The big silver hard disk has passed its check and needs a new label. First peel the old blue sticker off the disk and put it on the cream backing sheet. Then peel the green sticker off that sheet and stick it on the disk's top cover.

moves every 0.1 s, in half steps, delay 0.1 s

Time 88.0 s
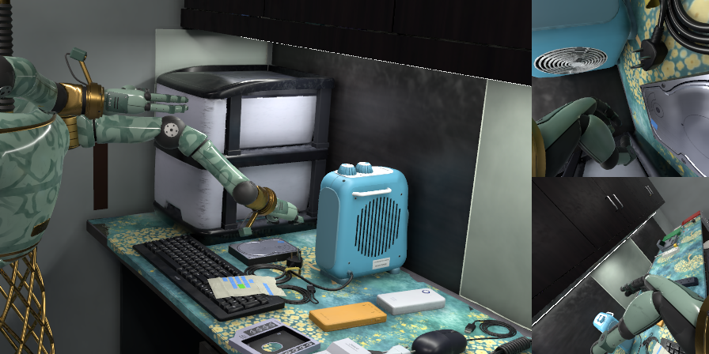C515 R457554586561504579579508439080t513490603i518589604m503590605e401539516 L520642677499559581400503496011t514477591i515444592m505463563e452582645

L494496499
hold
L494498499
L494510501
L493526504
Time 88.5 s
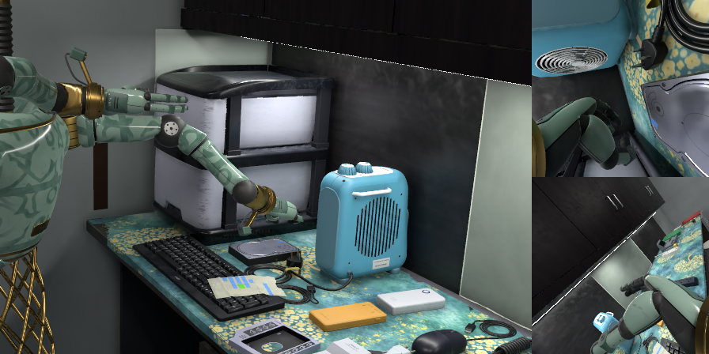C515 R457554586561504579579508439080t513490603i518589604m503590605e401539516 L520641677499559581400504496011t514477591i515444592m505463563e452582645

L491536504
L491536506
L491524504
L492508500500498500500
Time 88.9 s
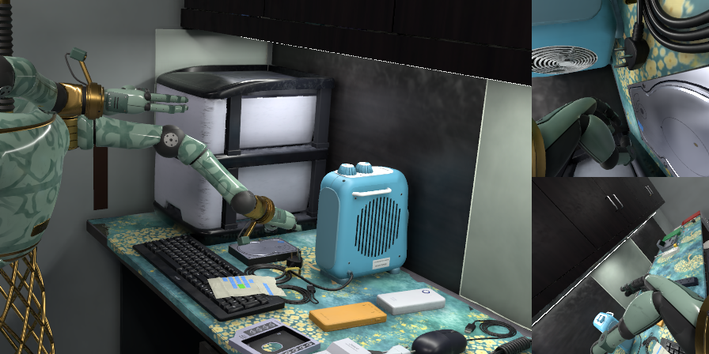C515 R457554586561504579579508439080t513490603i518589604m503590605e401539516 L519649678499559581400503496011t514477591i515444592m505463563e452589644

L493498498
hold
hold
hold
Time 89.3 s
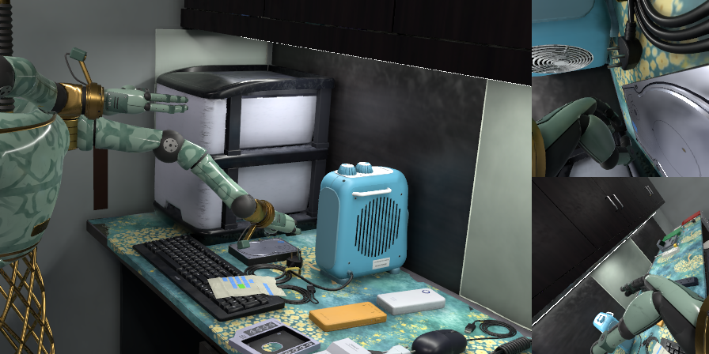C515 R457554586561504579579508439080t513490603i518589604m503590605e401539516 L519650678498559581400503495011t514477591i515444592m505463563e452590644

hold
hold
L491498498
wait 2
L495510497
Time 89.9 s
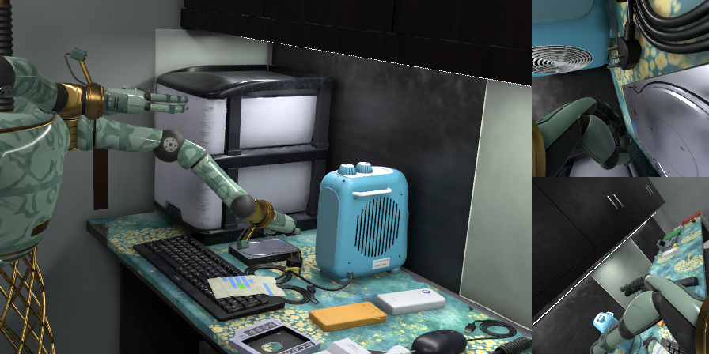C515 R457554586561504579579508439080t513490603i518589604m503590605e401539516 L519650678498559581400503495011t514477591i515444592m505463563e452590644

L495522495
L493520496500498500500
L493512498
L493506498
